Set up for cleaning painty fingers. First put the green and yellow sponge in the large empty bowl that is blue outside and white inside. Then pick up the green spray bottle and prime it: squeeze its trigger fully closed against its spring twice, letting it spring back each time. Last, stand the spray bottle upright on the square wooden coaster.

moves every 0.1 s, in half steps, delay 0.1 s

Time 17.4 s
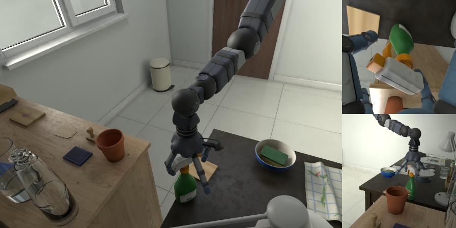C538 R504642361500600500409500458094t500444646i614500629m500554647r386500629e550562407

Rt500505500
Rt500505500
Rt500505500
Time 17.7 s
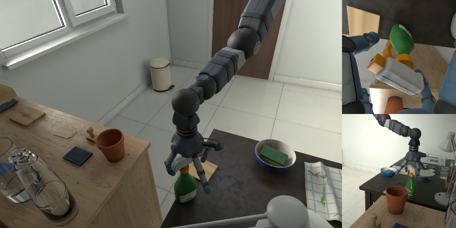C538 R504642361500600500409500458092t500447647i614500629m500556647r386500629e550562407

Rt500505500
Rt500505500
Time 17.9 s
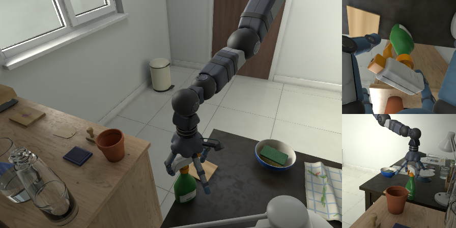C538 R504642361500600500409500458090t500450647i614500629m500556647r386500629e550562407

Rt500505500m500500499
Rt500505500m500500499
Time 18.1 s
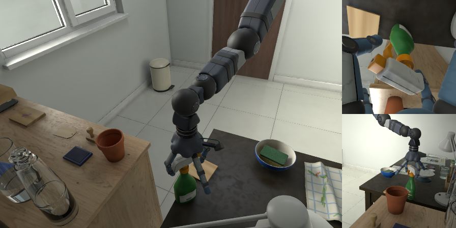C538 R504642361500600500409500458087t500453647i614500629m500556647r386500629e550562407

Rt500505500m500499500
Rt500505500m500499500
